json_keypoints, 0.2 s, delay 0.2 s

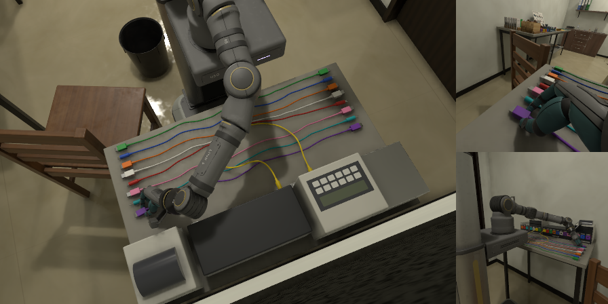R 452 -367 12, 16 -57 -81, -98 -19 -7, 5, tips 12 27 104, 13 52 105, 5 37 56. Base. Camera 732 -175 974, -34 9 -94, 37 93 -5
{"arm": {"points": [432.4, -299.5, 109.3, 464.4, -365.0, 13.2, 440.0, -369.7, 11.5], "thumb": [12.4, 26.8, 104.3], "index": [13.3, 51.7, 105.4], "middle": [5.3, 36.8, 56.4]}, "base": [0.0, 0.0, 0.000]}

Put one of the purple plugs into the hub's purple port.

{"arm": {"points": [427.7, -298.7, 132.1, 462.4, -362.1, 35.8, 443.1, -367.4, 34.4], "thumb": [15.4, 53.1, 93.2], "index": [17.9, 25.5, 93.5], "middle": [5.3, 36.8, 54.4]}}
